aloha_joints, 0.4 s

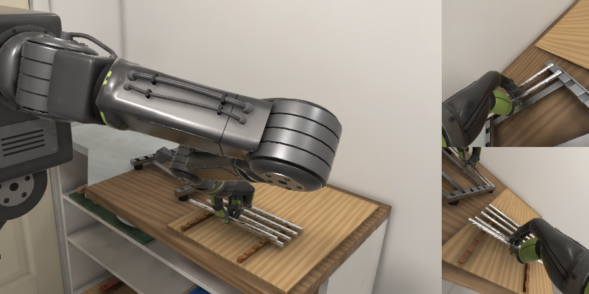R joints 74 71 -117 135 2 -63 97, 385 -252 52, 17 0 -99, 99 0 17, 4, tips 15 38 123, 23 57 125, 7 57 124, -10 43 56, -22 42 51. L joints 76 19 -102 80 37 -52 74, 597 28 40, 8 -2 -100, -98 18 -9, 4, tips 15 -39 123, 24 -58 125, 6 -58 124, -10 -43 56, -22 -42 51. Torso joints 459. Base. Camera -238 -731 524, 72 59 -37, 65 -76 4
[1.331, 0.337, -1.773, 1.389, 0.648, -0.908, 1.288, 0.04, 0.015, -0.039, 0.123, 0.024, -0.058, 0.125, 0.006, -0.058, 0.124, -0.010, -0.043, 0.056, -0.022, -0.042, 0.051, 1.297, 1.236, -2.034, 2.360, 0.041, -1.092, 1.701, 0.04, 0.015, 0.038, 0.123, 0.023, 0.057, 0.125, 0.007, 0.057, 0.124, -0.010, 0.043, 0.056, -0.022, 0.042, 0.051, 0.459, 0.000, 0.000, 0.000]

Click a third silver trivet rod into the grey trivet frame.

[1.323, 0.332, -1.773, 1.380, 0.641, -0.904, 1.291, 0.00, 0.017, -0.057, 0.116, 0.022, -0.048, 0.121, 0.006, -0.049, 0.121, -0.010, -0.044, 0.056, -0.021, -0.041, 0.051, 1.298, 1.236, -2.033, 2.361, 0.042, -1.092, 1.700, 0.00, 0.017, 0.055, 0.116, 0.021, 0.047, 0.122, 0.006, 0.049, 0.120, -0.011, 0.043, 0.056, -0.022, 0.042, 0.051, 0.459, 0.000, 0.000, 0.000]
